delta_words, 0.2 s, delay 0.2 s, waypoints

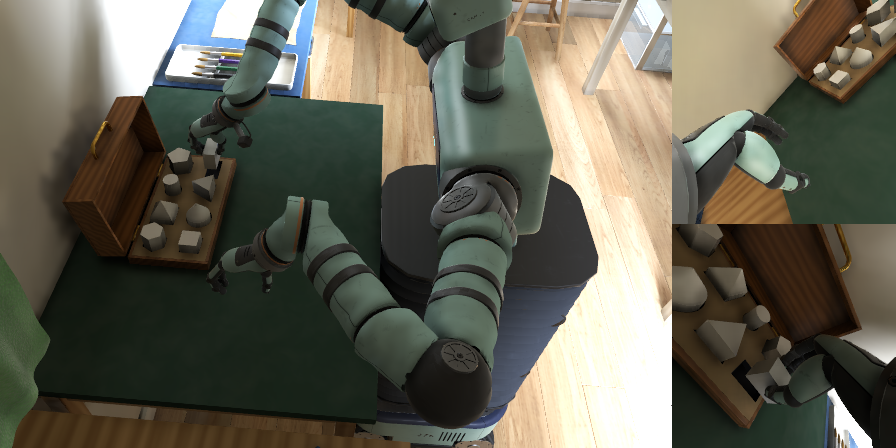R -233 843 916, 1 98 21, -100 0 3, 21, tips 13 21 104, 18 54 105, 3 54 105. L -110 766 515, 0 100 0, 100 0 -6, 55, tips 12 -6 105, 18 -73 106, 3 -73 105. Base. Camera 1728, 4 76 65, 100 -5 0

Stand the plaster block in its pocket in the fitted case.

R down 14 near 8 tipaway 0 close 15t501514496i499492497m500494498 L away 1 tipaway 0 open 1t500500500i500500500m500500500 B501500500
